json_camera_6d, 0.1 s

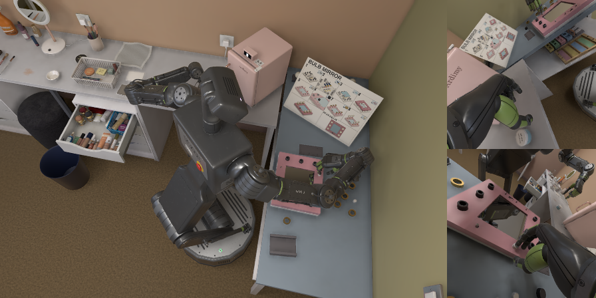R 485 110 1516, -5 49 87, -96 -27 10, 23, tips 15 28 124, 24 66 125, 6 66 125, -10 40 66, -22 39 60. L -29 -249 1637, 0 50 87, -99 -9 5, 37, tips 15 -12 124, 15 -82 125, 6 -44 74, -9 -41 66, -21 -39 60. Base. Camera 1441, 0 -49 -87
{"right": {"position": [0.485, 0.110, 1.516], "rotation": [-0.284, 0.831, -0.478, -0.958, -0.271, 0.098], "gripper": 0.023, "thumb": [0.015, 0.028, 0.124], "index": [0.024, 0.066, 0.125], "middle": [0.006, 0.066, 0.125], "ring": [-0.010, 0.040, 0.066], "little": [-0.022, 0.039, 0.060]}, "left": {"position": [-0.029, -0.249, 1.637], "rotation": [-0.102, 0.864, -0.494, -0.995, -0.090, 0.047], "gripper": 0.037, "thumb": [0.015, -0.012, 0.124], "index": [0.015, -0.082, 0.125], "middle": [0.006, -0.044, 0.074], "ring": [-0.009, -0.041, 0.066], "little": [-0.021, -0.039, 0.060]}, "base": [0.000, 0.000, 0.000]}

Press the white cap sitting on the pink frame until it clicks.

{"right": {"position": [0.485, 0.114, 1.520], "rotation": [-0.284, 0.827, -0.484, -0.958, -0.269, 0.102], "gripper": 0.022, "thumb": [0.015, 0.028, 0.124], "index": [0.024, 0.065, 0.125], "middle": [0.006, 0.066, 0.125], "ring": [-0.010, 0.040, 0.066], "little": [-0.021, 0.039, 0.060]}, "left": {"position": [-0.029, -0.249, 1.637], "rotation": [-0.102, 0.864, -0.493, -0.995, -0.090, 0.047], "gripper": 0.036, "thumb": [0.015, -0.012, 0.124], "index": [0.015, -0.082, 0.125], "middle": [0.006, -0.044, 0.074], "ring": [-0.010, -0.041, 0.066], "little": [-0.021, -0.039, 0.059]}, "base": [0.000, 0.000, 0.000]}
